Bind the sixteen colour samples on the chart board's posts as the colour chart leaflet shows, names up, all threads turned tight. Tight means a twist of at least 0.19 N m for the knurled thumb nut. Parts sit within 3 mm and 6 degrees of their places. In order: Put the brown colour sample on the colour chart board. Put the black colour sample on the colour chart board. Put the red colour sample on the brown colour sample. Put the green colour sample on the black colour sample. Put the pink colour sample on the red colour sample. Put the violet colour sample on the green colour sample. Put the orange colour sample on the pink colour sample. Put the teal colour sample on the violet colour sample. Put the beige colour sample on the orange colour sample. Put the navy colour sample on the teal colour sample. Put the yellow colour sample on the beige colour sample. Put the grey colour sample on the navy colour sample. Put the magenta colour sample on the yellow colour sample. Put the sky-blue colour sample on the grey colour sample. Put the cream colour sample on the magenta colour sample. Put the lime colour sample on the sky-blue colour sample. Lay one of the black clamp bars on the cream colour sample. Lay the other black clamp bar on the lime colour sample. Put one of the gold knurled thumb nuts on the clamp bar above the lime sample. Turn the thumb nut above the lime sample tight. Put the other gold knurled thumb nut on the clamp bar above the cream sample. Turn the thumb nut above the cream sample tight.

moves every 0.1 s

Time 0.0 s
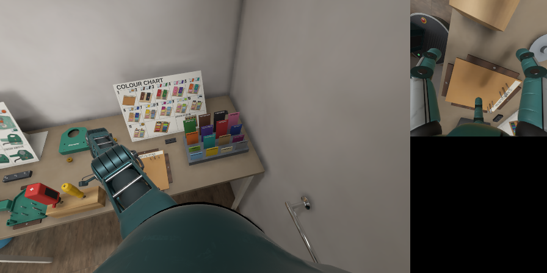C555 R406691324500600500489500599148t500416653i573542653m427542653e444603298 E493555

hold
R501499501501494500500t500506500i495497500m505497500
R502497504503484500500t500512500i490494500m510494500
R506495512505475500500t500511500i490494500m510494500
R511494522507471500500t500509500i491495500m509495500
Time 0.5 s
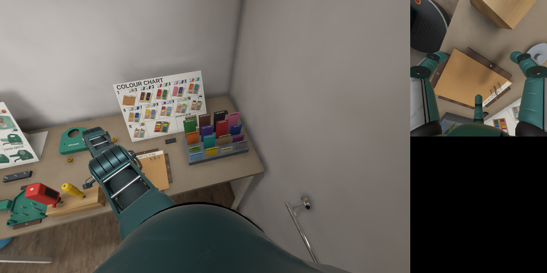C555 R408690327499600505463495593128t500427653i563536653m437536653e443603298 E493555

R519493534508468499500t500506500i491495500m509495500
R528491545508465497500t500505500i491495500m509495500
R536488550507464496500t500505500i491495500m509495500e513503510
R541486549504465494500t500507500i491495500m509495500e518508508
R545484544502468492500t500508500i490495500m509495500e519509509
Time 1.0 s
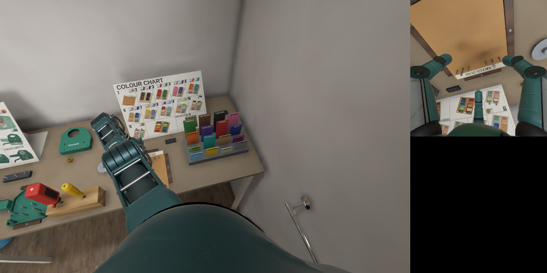C555 R425684351498599514415491551102t500437653i550529653m450529653e448603302 E493555

R546480541500470491500t500508500i490494500m510494500e518506510
R548476536498472489500t500508500i490494500m510494500
R549473532496474488500t500508500i490494500m510494500
R550470529495476487500t500508500i490494500m510494500
R550469526495478488500t500508500i489494500m511494500
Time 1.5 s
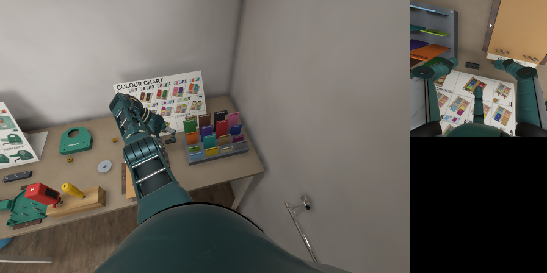C555 R451670369511599509401511504072t500449653i535520653m465520653e458606307 E493555

R552469522495479488500t500511500i489494500m511494500
R553469519495480488500t500512500i489493500m511493500
R554470517495480488500t500512500i489494500m511494500
R555472515495481488500t500513499i494497499m505497499
R556473512495481488500t500513499i495497499m505497499
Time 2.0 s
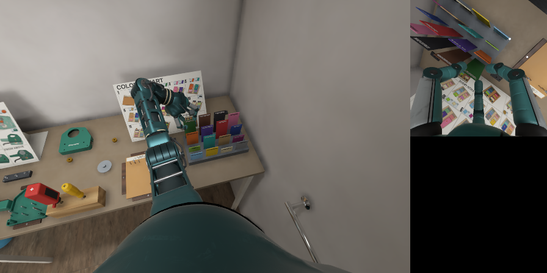C555 R480654379529595507410529467038t500467653i521512653m478513653e470613308 E493555

R557474510495480488500t500512500
R557475508496480487500t500507497i487493495m513493495
R558475507496480486500t500501500i499500500m501499500
R555476505496482486500t500502500i499499500m501499500
R552478504497483487500t500512497i490494495m510494495
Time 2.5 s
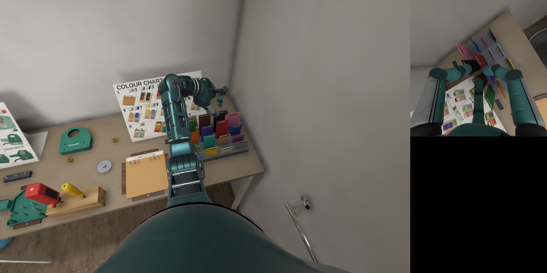C555 R511640383547587513437544436024t500476652i516509651m484510651e483622305 E493555

R541483503498486489500t500500501i503502502m497502502
R529489502499491492500t500499501i505503502
R515494501499495495500m492505504
R505497501500498498500
R500500500
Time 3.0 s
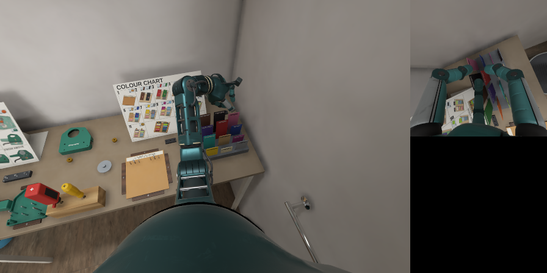C555 R522635384554583517450548428027t500478652i519511652m481511653e489625302 E493555

hold
hold
B501500502
B502500509
B504500518
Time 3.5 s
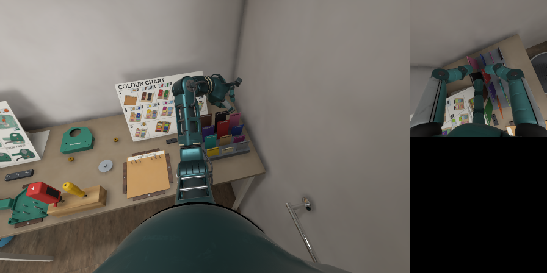C555 R522635384554583518449548428028t500478652i519511653m481511653e489625302 E493555

B506500528
R498500501 B508500537
B510500545
B512501552
R499500500 B514501560
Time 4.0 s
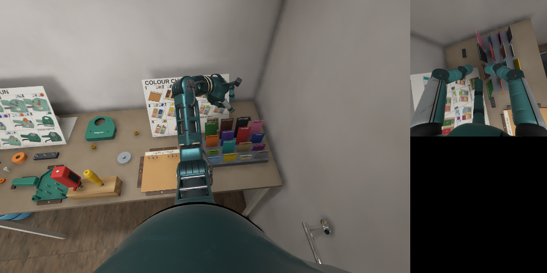C555 R522635384554583517449548428028t500478652i519511653m481511653e490625302 E493555

B515501565
B516501569
R499500500500499500500 B517501575
B518501578
R499500500 B518502582
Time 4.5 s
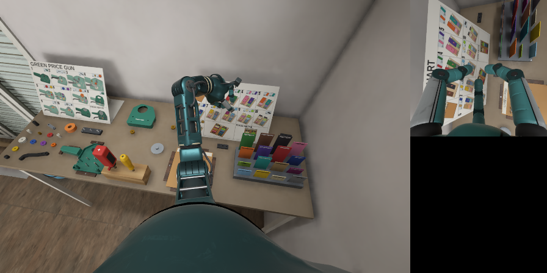C555 R521635384553583518450548428028t500478652i519511653m481511653e491625301 E493555

B519502583
B519502582
B519502582
B518502580
B518502577
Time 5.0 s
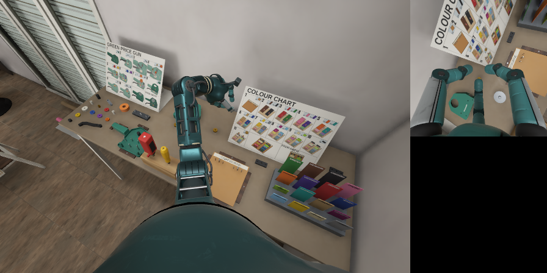C555 R521636384554583518450548428028t500478652i519511653m481511653e491625301 E493555

B517501573
B516501569
B514501564
B513501558
R501500499 B512501552
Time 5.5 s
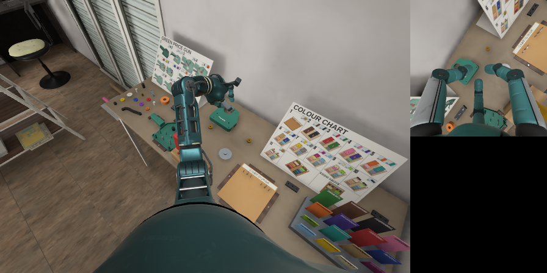C555 R521636384554582518450548428028t500478652i519511653m481511653e490625301 E493555

B510501544
B508501535
R501499499 B506501527
B504501518
R502500499500501500500 B502501509
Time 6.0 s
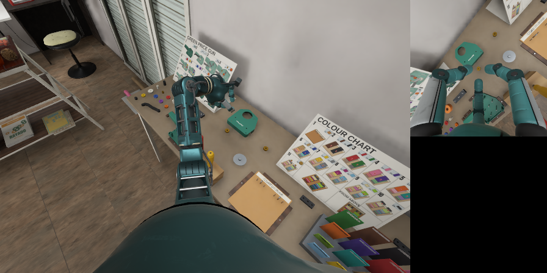C555 R522636384554582518450548428028t500478652i519511653m481511653e489625302 E493555

R502500499
hold
hold
hold
hold
B500500500 E496499
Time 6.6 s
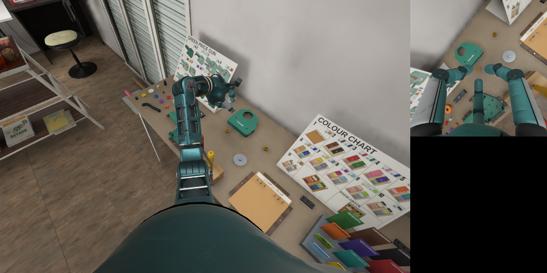C555 R522636384554582517450548428028t500478652i519511653m481511653e489625302 E493555

E478494
E447487
E412479
E385472
E372469
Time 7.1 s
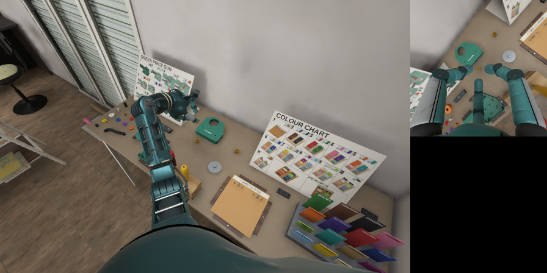C551 R474637383546582533474548416028t500478652i519511653m481511653e468627295 E476551

E375469
E394474
E428482
hold
hold
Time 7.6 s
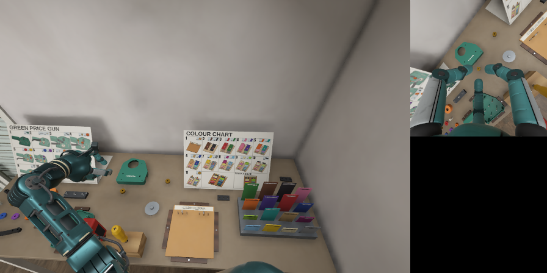C544 R402640351524582551518548414028t500478652i519511653m481511653e439629271 E446543

hold
hold
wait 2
R502500501500501500500
R514502503500504499500
R528504507499507499500
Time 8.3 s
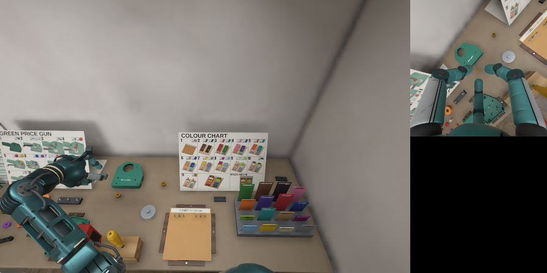C543 R402640349525582551518548414028t500478652i519511653m481511653e439630270 E445543

R543506511498510498500
R554506514498514498500
R561508514498515497500
R562508513499515497500
R563507511499515497500
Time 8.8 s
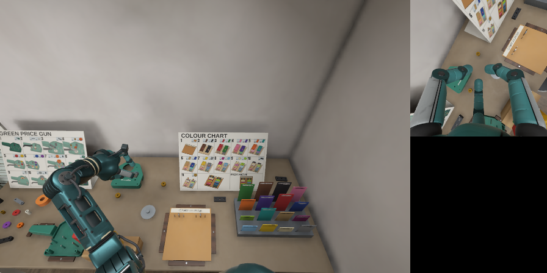C543 R431644355539583541499545411028t500478652i519511653m481511653e449634274 E445543

R562507511499515497500
R563507510499515498500
R563506509499515498500
R564506508499515498500
R563506507500514498500
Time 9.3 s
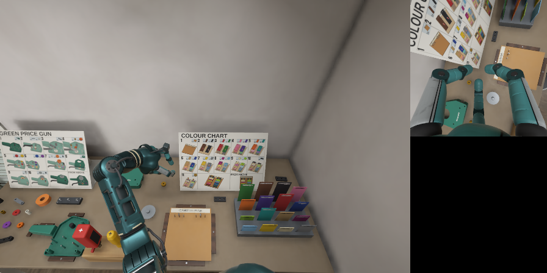C543 R465648360551582526476543413028t500478652i519511653m481511653e461637279 E445543

R564505505500513498500
R563505504500513498500
R564505503500513499500
R564505502501513499500
R564504501501512499500
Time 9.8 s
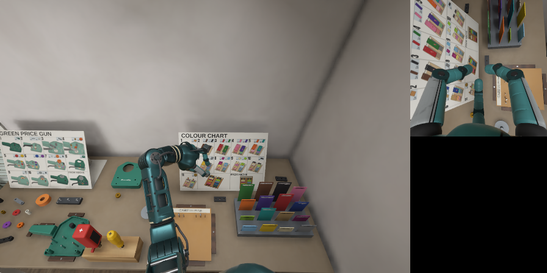C543 R500650362557581513456544422028t500478652i519511653m481511653e475638282 E445543

R564504499501512499500
R565504498502512499500
R564504497502511499500
R563505495502511500500
R563505494503511500500
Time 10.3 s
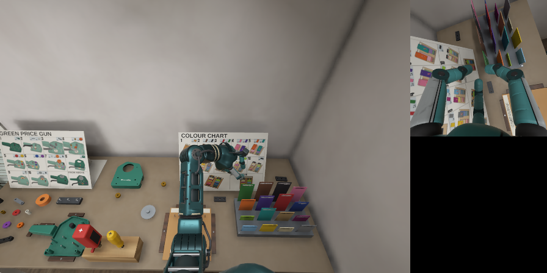C543 R535653360559580502440546434028t500478652i519511653m481511653e488637285 E445543

R559506494504510500500
R553507493503509501500
R540507494503507501500
R527507496503506501500
R514508498502505501500
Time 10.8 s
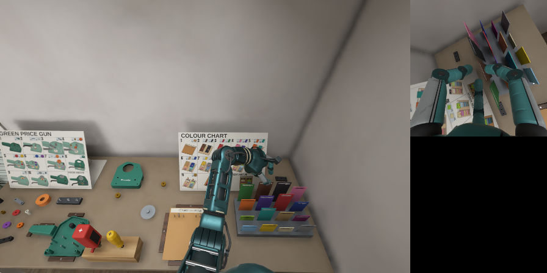C543 R559657357558582497430548447028t500478652i519511653m481511653e499635287 E445543

R506508499501503501500
hold
hold
hold
hold
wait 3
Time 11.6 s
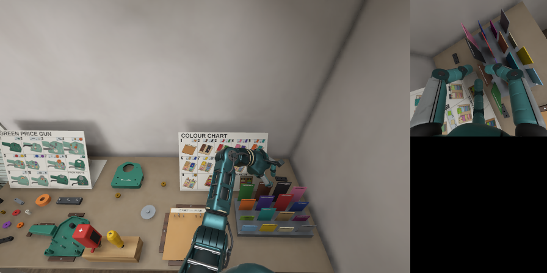C543 R561659357557582497428548449028t500478652i519511653m481511653e500634288 E445543

R499508500t500505500i496497500m505497500
R498516501
R498520501t500505500i495497500m505497500
R498519502t500505500i495497500m505497500
R498514501t500505500i495497500m505497500
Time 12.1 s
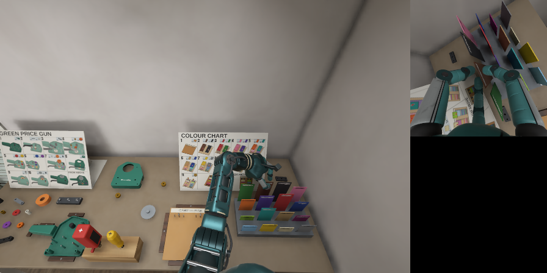C543 R560666358557582496428548449016t500484652i515508653m486508653e499635287 E445543

R498509501501500501500t500505500i495497500m505497500
Rt500505500i495497500m506497499
Rt500505500i495497500m506497499
Rt500505500i497498499m505497499
Rt500505500i499500499m500500499
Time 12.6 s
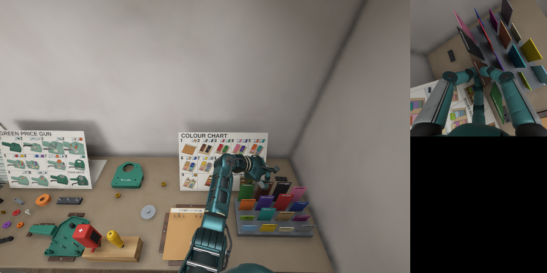C543 R560669358556583497428547450003t500491653i510506654m492504653e499635287 E445543

Rt500506497i490494495m508495495
R500499500t500518488i474485482m524486482
R500490500t500528479i463478466m535480467
R500478498t500531476i460477460m538478461
R499464493498497503500t500530477m537479462
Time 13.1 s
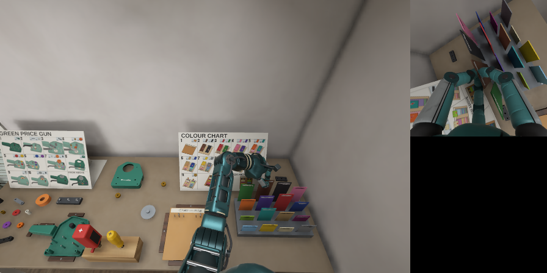C543 R560664358556583497428547450000t500494651i508505652m495503651e499635287 E445543

R495456487498493508500t500529477
R477462483502494518500
R458475481506498527500
R447493481507504533500
R444509480507510536500
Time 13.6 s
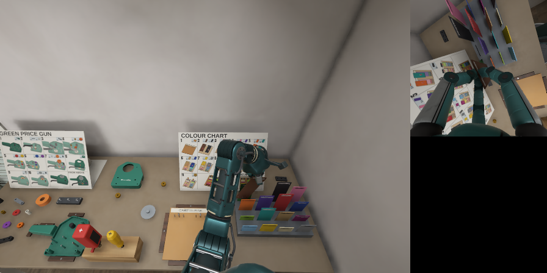C543 R544649349523597506418523448000t500494651i508505652m495503651e501636285 E445543

R451523475506516535500
R459532467505519534500
R465539462504522533500
R467542461503525532500
R464541465502527532500
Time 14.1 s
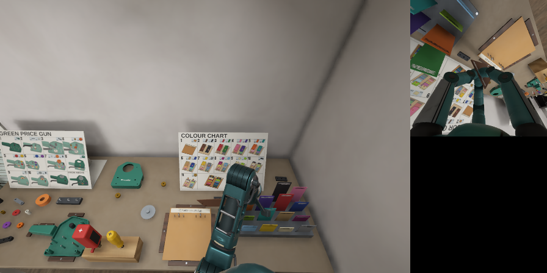C543 R520666333468593519406472480000t500494651i508505652m495503651e501646269 E445543

R459540469501529534500
R455536474498531535500
R453532476496531536500
R455527476492530536500
R456523474489529538500
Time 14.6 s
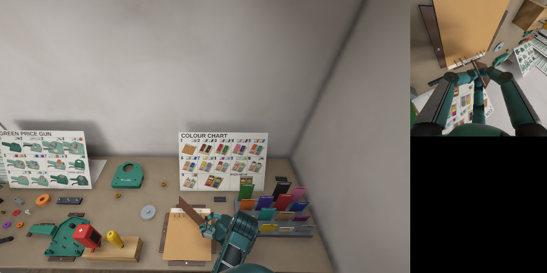C543 R495684319435561545445421528000t500494651i508505652m495503651e491653243 E445543

R459518474487528538500
R460515473485526538500
R463512475484525538500
R465510477484524539500
R472508481484523537500
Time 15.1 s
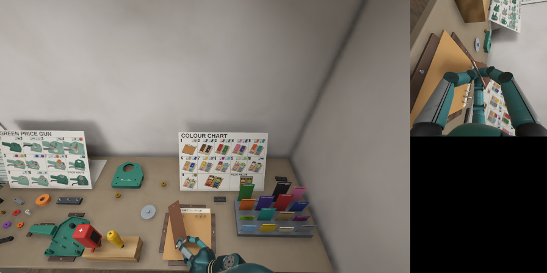C543 R474690306431527568527423558000t500494651i508505652m495503651e479652225 E445543

R479506486485522534500
R487504491488518527500
R494503496491513520500
R498502499495507511500
R499501500498502505500
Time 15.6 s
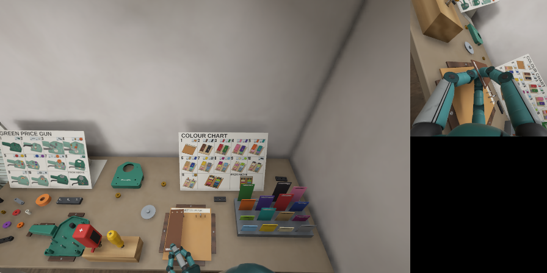C543 R468692302445514582572458556000t500494651i508505652m495503651e473651219 E445543

hold
hold
hold
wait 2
R501500500499502501500
R501501501498504502500
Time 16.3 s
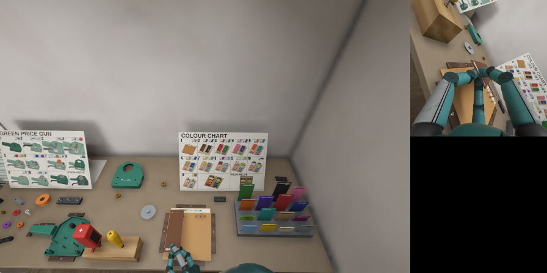C543 R468692302445514582573459555000t500494651i508505652m495503651e473651219 E445543

R501503500
R500506500
R500507500
R500506501
R501505501
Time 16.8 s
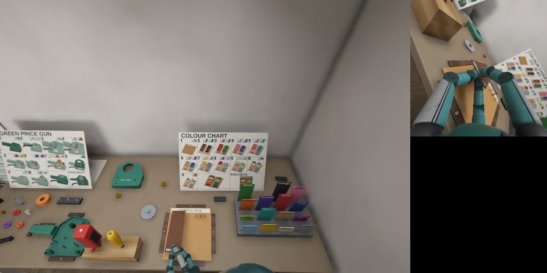C543 R468695303447514584575461554000t500494651i508505652m495503651e473651220 E445543

R500505502500500499500
R500508501500500498500
R500510500500499497500
R500511500500499496500
R500511500500499496500
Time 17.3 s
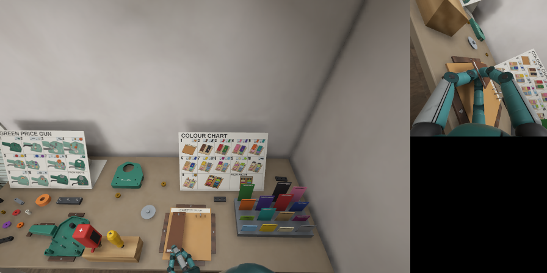C543 R468699303447516583572458554000t500494651i508505652m495503651e474651221 E445543

hold
R500502500
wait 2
Rt500528478i462478462m536479463
Rt500519485i471483474m527485475
Rt500500496i492496492m505497493
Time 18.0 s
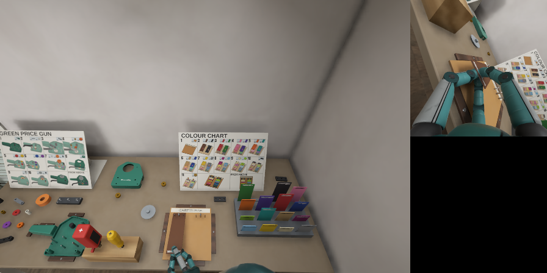C543 R469701303447517583571456555000t500494651i508505652m495503651e475651221 E445543

Rt500486501i509505499m488507500
Rt500485503i512507501m485508502
Rt500485503i513507501m484509503
Rt500493501i507504501m491505502
Rt500498500m498501501
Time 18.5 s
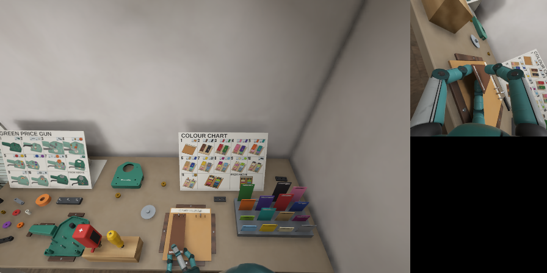C543 R469701303447517583571456555030t500477652i520512652m480512652e475651221 E445543

R500500498i499500500
R499499492t500501500
R498498485
R498497480
R498495479i500500501
